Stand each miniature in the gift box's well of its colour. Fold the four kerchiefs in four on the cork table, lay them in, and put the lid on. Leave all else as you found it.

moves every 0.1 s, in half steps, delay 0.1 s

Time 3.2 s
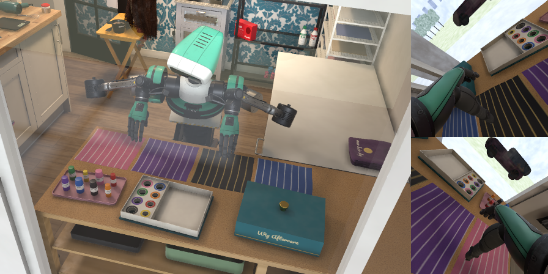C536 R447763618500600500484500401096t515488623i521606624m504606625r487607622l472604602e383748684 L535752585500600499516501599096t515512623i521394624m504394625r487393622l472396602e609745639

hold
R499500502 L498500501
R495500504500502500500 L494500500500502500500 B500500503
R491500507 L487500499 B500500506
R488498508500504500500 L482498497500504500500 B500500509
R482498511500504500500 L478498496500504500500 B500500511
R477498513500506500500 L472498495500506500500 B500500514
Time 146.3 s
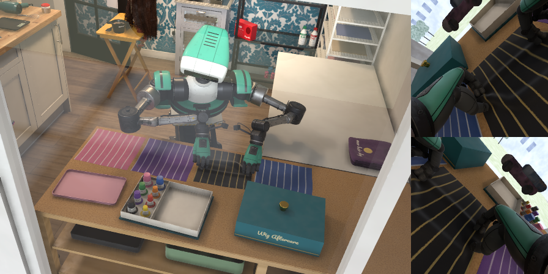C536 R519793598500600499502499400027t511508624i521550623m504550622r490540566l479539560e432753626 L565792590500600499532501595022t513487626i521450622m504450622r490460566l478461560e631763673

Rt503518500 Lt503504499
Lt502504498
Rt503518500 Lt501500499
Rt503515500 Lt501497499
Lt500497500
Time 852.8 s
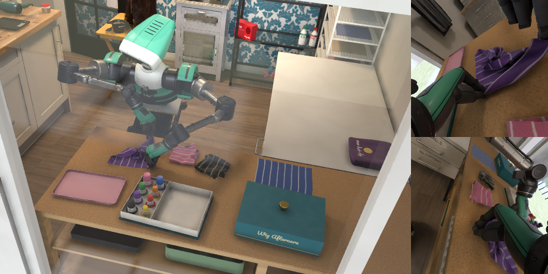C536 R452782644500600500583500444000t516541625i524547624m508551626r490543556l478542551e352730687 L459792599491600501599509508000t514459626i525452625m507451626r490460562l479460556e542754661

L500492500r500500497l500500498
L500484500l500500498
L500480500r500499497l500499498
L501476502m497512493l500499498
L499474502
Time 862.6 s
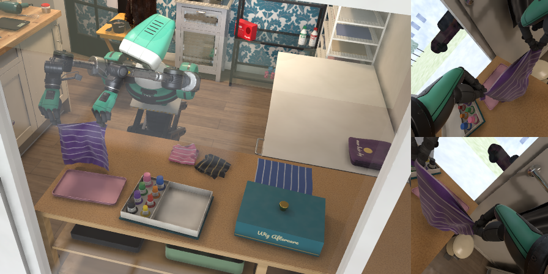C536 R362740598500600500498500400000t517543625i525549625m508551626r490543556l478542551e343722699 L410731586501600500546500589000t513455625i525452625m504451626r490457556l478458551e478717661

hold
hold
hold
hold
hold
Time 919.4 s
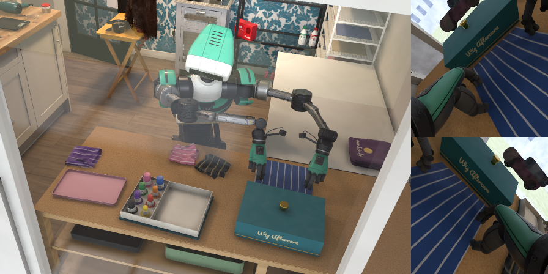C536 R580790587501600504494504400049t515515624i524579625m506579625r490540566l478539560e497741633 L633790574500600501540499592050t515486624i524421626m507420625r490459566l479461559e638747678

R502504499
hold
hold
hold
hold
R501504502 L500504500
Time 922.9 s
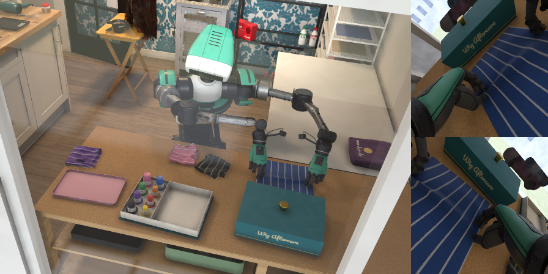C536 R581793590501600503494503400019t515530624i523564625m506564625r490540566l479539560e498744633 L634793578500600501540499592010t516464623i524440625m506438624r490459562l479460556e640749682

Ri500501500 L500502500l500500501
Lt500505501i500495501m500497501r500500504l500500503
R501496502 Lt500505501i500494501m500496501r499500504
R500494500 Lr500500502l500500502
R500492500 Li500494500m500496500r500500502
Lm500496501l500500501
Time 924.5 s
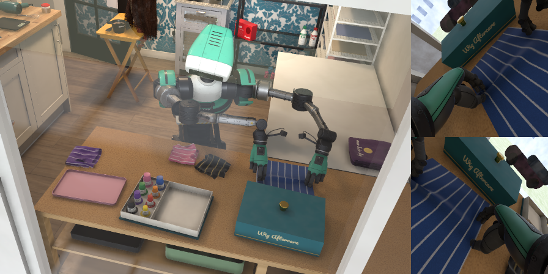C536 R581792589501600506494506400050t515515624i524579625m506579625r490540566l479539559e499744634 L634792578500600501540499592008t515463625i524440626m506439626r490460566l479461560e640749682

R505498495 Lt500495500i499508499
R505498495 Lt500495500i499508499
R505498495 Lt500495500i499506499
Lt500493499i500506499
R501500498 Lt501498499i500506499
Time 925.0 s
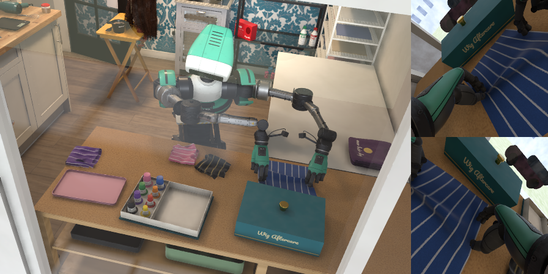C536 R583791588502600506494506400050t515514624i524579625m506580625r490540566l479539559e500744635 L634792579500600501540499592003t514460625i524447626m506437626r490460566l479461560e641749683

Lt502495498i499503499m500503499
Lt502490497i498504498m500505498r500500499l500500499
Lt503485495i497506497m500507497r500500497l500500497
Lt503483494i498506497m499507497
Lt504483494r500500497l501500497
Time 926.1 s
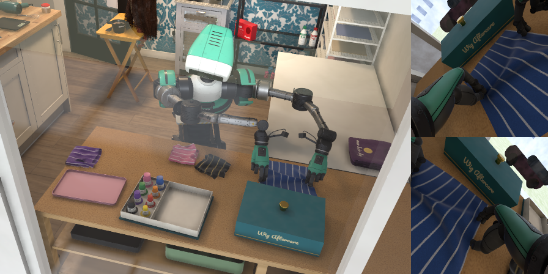C536 R583792588502600506494506400050t515514624i524579625m506580625r490540566l479539559e501744635 L634792579500600501540499592000t512459625i524451625m506442624r490460560l479460554e641749683

hold
Lr499499498l500499499
Lr499499499l500499499
hold
R502502499 Lr500498499
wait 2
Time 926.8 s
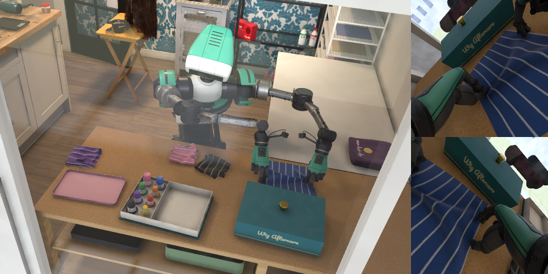C536 R583792587502600506494506400050t515514624i524579625m506580625r490540566l479539559e501745635 L634792579500600501540499592000t512459625i524451625m506442624r490458556l478458551e641749683

R500500500
hold
hold
R500502500
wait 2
R502496499
R504492499498500501500
R508492500
R511494501
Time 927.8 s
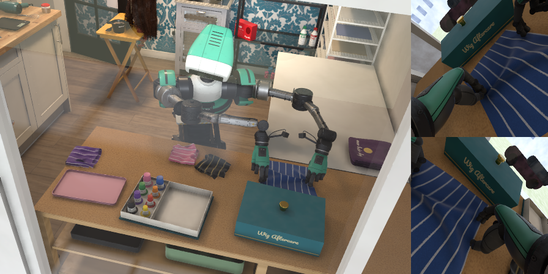C536 R583792587501600505494505400050t515514624i524579625m506580625r490540566l479539559e501744635 L634792579500600501540499592000t512459625i524451625m506442624r490457556l478458551e641749683

R515496500
R516500498
R512506497
R504508501
R500508500
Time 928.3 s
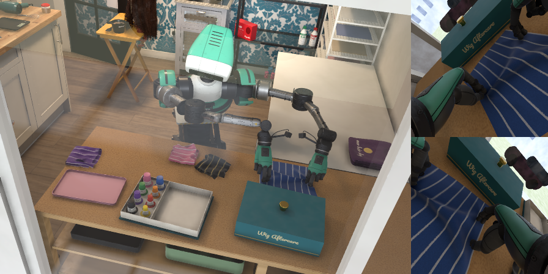C536 R586792587501600505494505400050t515514624i524579625m506580625r490540566l479539559e505745637 L634792579500600501540499592000t512459625i524451625m506442624r490457556l478458551e641749683

R500506500
hold
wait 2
R501502502t500503500i500497500m500498500
R502502506t500509500i500492500m500492500
R500502508t500512500i500488500m500488500
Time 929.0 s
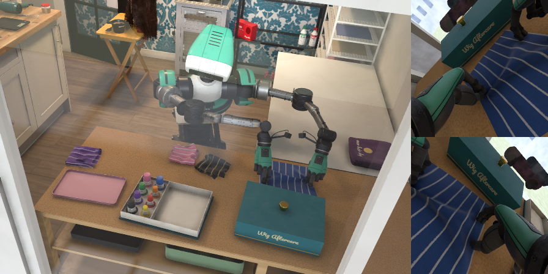C536 R586793587501600505494505400049t515515624i524579625m506579625r490540566l479539559e505745637 L634792579500600501540499592000t512459625i524451625m506442624r490457556l478458551e641749683

R500502508t500511500i500489500m500488500
R500502508t500503500i500495500m500495500
R502502508t500502500i500497500m500495500
R502502508t500498500i500499500m500499500
R502502508t500503499i500497499m500497499r500500499l500501500
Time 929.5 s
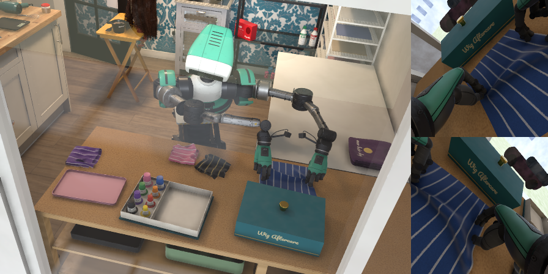C536 R586793589501600504494505400027t515526624i524566626m506569625r490540566l479539559e504745637 L634792579500600501540499592000t512459625i524451625m506442624r490457556l478458551e641749683

R501502510t500501500i500499500m500497500r500500499
R500502508t500502500i500499500m500498500
Rt500505499i500497499m500497499r500500499l501500499
Rt501511498i499494499m500493498r500500497l501500497
Rt501511497i499494498
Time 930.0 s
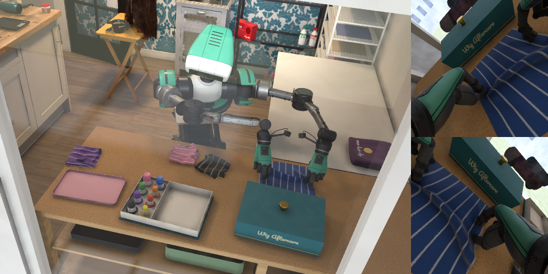C536 R586793590501600505494505400022t515529624i524563625m506567625r490540565l479539559e504745636 L634792579500600501540499592000t512459625i524451625m506442624r490457556l478458551e641749683

Ri499496499m500495499r500500497l501500497
Rt499493502i501506501m500502501r500500502l500500502
Ri501507502r500500502
Rt499486503i501511502m500509502
R501500496t500486501i500515501m500514501r500500502l500500502
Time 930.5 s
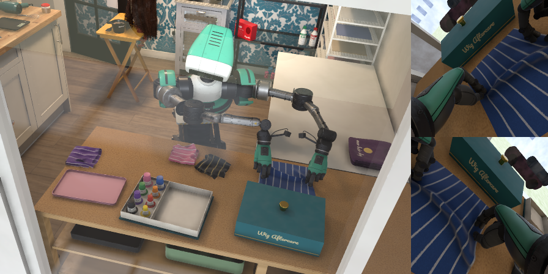C536 R586793591501600505494505400015t515532623i523562625m506563624r490540564l479539558e504745636 L634792579500600501540499592000t512459625i524451625m506442624r490457556l478458551e641749683

R500500494t500485500i500520500m500517500
R500502492i500518499m500515500
R498502492i500514499m500511500
R498502492m500507500
R497502490i500498500
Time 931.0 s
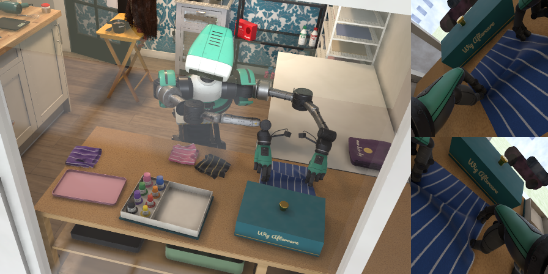C536 R586793590501600505494505400053t515515624i523585625m506580624r490540566l479539560e504745637 L634792579500600501540499592000t512459625i524451625m506442624r490457556l478458551e641749683

R500500492t500503500i500498501
R500500492t500508500i500495501m500498501r500500499l500500499
R500500494t501512499i500495501m500495501r500500497l500500497
R498502494t501513498i500494500m500493500l501500497
Rt500493500i500497500m500498500r500500501l500500501
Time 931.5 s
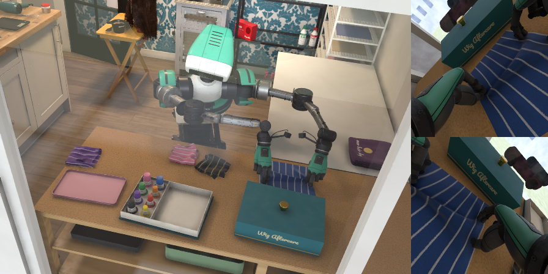C536 R586793588501600505494505400045t515521624i523582625m507581625r490540565l478539559e504746637 L634792579500600501540499592000t511459625i524451625m506442624r490457556l478458551e641749683

R500502500l500500502
Ri500498500m500501501
hold
hold
R500502500498500501500m499501501
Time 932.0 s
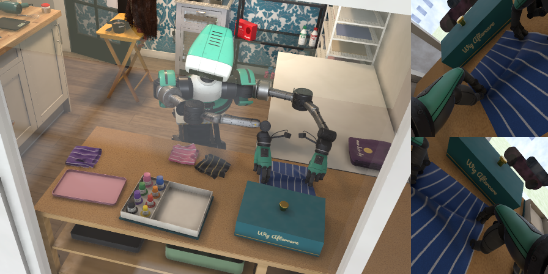C536 R586793587501600505494505400049t515515624i524579625m507579625r490540566l478539559e504746637 L634792579500600501540499592000t511459625i524451625m506442624r490457556l478458551e641749683

R501502502496500501500i500501500
hold
R500504500m500502500
Rm500501500
hold
R500502500
Rt500506500i500494500m500495500e501494502
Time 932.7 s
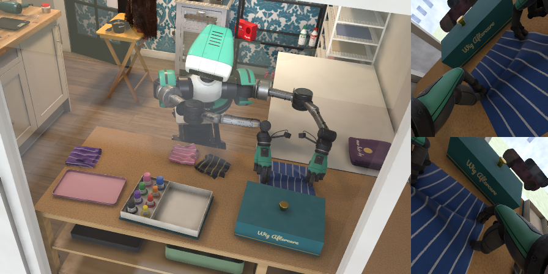C536 R586793587501600503494503400050t515514624i524579625m506579625r490540566l478539559e504746637 L634792579500600501540499592000t511458625i524451625m506442624r490457556l478458551e641749683

R501502504t500511500i500489500m500489500
R500502506t500512500i500488500m500488500
R501502510t500510500i500494500m500490500
R502502508t500502500i500495500m500495500
R502502508t500502500m500496500
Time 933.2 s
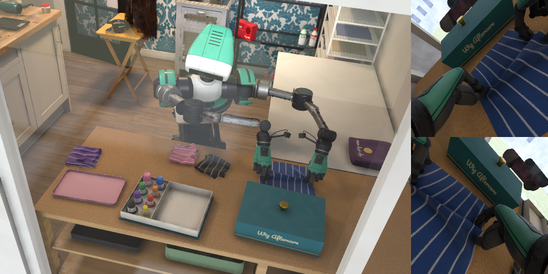C536 R585793588501600502494502400026t515527624i524568626m506568625r490540566l478539559e504745637 L634792579500600501540499592000t511458625i524451625m506442624r490457556l478458551e640749683

R503502510m500498499
R503504510t500507499i499496499m500495499r500501498l501500498
R503502510t501511497i499494498m500492498r500500497
R501502510t501511497i499493498r500500497l501500497
Rt500506498r500500497
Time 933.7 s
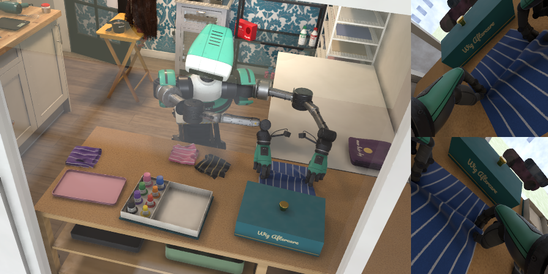C536 R586793590501600503494503400011t516535622i523561624m506562624r490540564l479539558e503745636 L634792579500600501540499592000t511458625i524451625m506442624r490457556l478458551e640749683

R501500502t499500500i500499500r500500497l500500498
Rt499497502m500500501r500500497l500500498
Rt500495502i501501501m500501501r500500497l500500498
Rr500501499l500501498
Rl500501500
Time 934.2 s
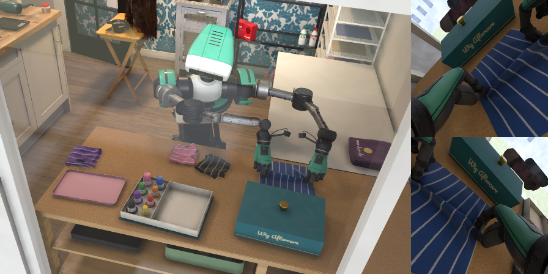C536 R586793591501600503494503400009t515535623i523559624m506560624r490540559l479540554e503745636 L634792579500600501540499592000t511458625i524451625m506442624r490457556l478458551e640749683

Rt500498501r499501502l500500501
Rt500500501r500500503l500500502
R501500502t500504499i500498500m500498500r500500502
R501500504t501510497i499495499m500496499r500501499l500500499
R502500506t501510497i499494499m500495499r500500497l500501498
R500500506r500500497
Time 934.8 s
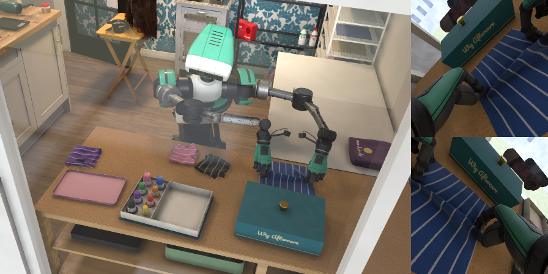C536 R586793591501600503494503400005t516538623i523558624m506559624r490541561l478540555e503745636 L634792579500600501540499592000t511458625i524451625m506442624r490457556l478458551e640749683

R500500506t500504499m500497499r500501497l501501498
Rt500504499i500497499m499496499r500501498l500501498
R501500504i500496499r500501498l500501498
Rt500505499
Rr499501499
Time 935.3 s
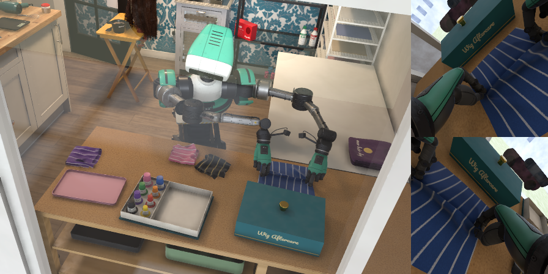C536 R586793592501600503494503400000t517542622i523555624m506555624r490542557l478542552e503744636 L634792579500600501540499592000t511458625i524451625m506442624r490457556l478458551e640749683

Ri499495498m500497499
Rt500505498
Rt500506498
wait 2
R500498500t500508497i499493498m500496498 L502502501t505482494i498507497m500506498
R500494500t500512495i498491497m500494497 L502498501t505478492i497509496m500507497
R500490500 L502492501t505477491m500508497
R500484500t500513495 L502486499
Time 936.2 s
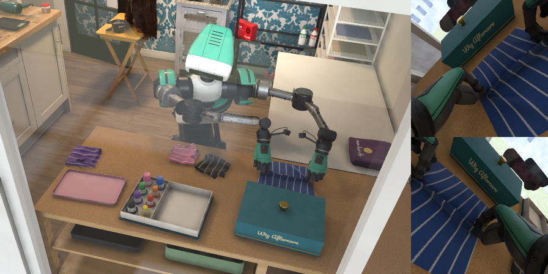C536 R586792592501600503494503400000t517543622i524555625m506553623r490543556l478542551e503744636 L634792579500600501540499592000t511457624i523453624m506442624r490457556l478458551e640749683

R500478500 L500478500i498506497
R500476500i498491497m500494498 L500474500t506479492
R498476501 L500474500m500509496
R500480500i498490496 L500480500t505480492
R500484500t500514494i498490496m499494497 L498484499
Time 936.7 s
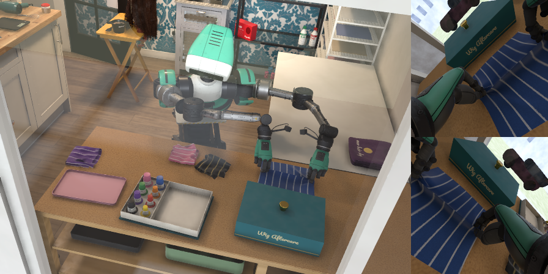C536 R586787592501600503494503400000t517542623i523555625m506552624r490543556l478542551e503742636 L635787579500600501540499592000t512454624i522457623m506441625r490457556l478458551e640747683

R500490500 L498490501
L498494501
hold
R500498500 L500498500
hold
hold
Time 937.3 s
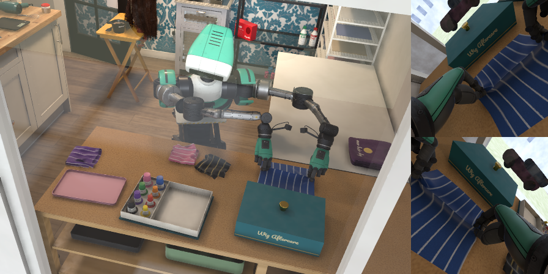C536 R586785592501600503494503400000t517543623i524555625m505552624r490543556l478542551e503741637 L635785579500600501540499592000t512454624i522457623m506441625r490457556l478458551e640747683

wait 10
R498492501 L500492500
R498484499498500501500 L500484500
R498474499 L501474502498502501500
R496470499498502501500 L501470502
R496468501498502501500 L501468502500502500500
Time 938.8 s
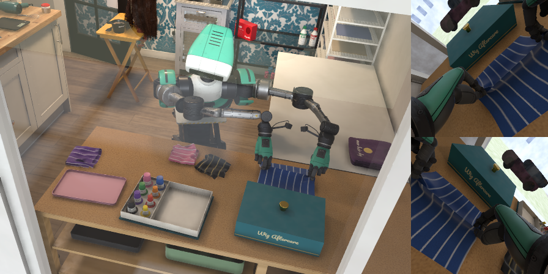C536 R586783592501600502494502400000t517543623i524555625m505552624r490543556l478542551e503740637 L635783579500600501540499591000t512454624i522457623m506441625r490457556l478458551e640746682

R494466502e497478503 L501466502500502500500e496482495
R494464502498500501500e497478503 L501464502
R494464502498500501500e495480504 L501464502500502500500
R494464502498500501500e497484503 L499466502500502500500
R494464500e497480505 L501464502
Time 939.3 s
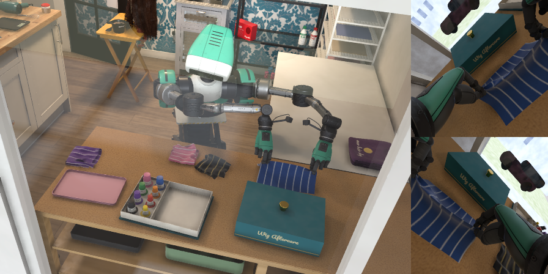C536 R585774592500600501493501400000t517543623i524555625m505552623r490543556l478542551e503736638 L635774579500600501542500591000t512454624i522457623m506441625r490457556l478458551e639743682

R494462502e497482505 L499462502
R493460504 L497460503
R491460505 L495460505
R490460503 L497460505
R493462504500498500500e495474505 L497460505
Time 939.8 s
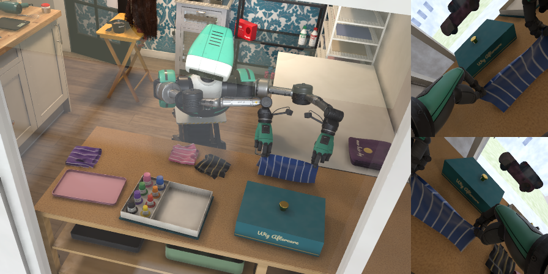C536 R583765593500600500493500400000t517543623i524555625m505552623r490543556l478542551e502731639 L634765580500600500542500591000t512454624i522457623m507441625r490457556l478458551e638740681

R493464506e493470510 L497464505
R493470506e494474508 L497470505
R495478504 L497478503500498500500
R498486501 L498488501
hold
